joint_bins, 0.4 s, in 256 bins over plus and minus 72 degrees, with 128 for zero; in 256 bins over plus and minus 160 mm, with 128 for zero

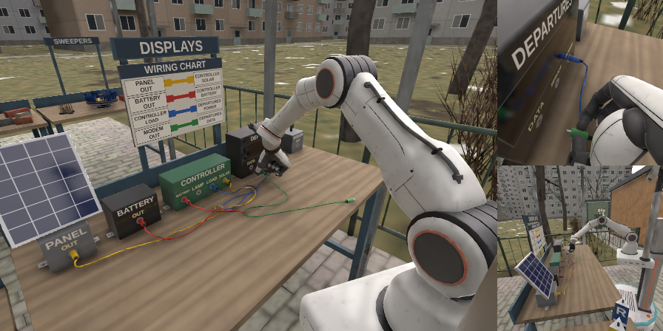R joints -3 53 75 -45 34 99, 858 9 31, 28 34 -90, 39 -89 -22, 0, tips 25 50 155, 27 80 157, 9 64 89, -14 61 79, -32 59 72. Torso joints 537. Base. Camera -116 380 594, 85 -27 -44, -30 -95 -1

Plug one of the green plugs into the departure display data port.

125 140 105 131 144 116 0 128 129 127 128 126 127 128 128 128 128 128 128 128 128 128 128 128 128 128
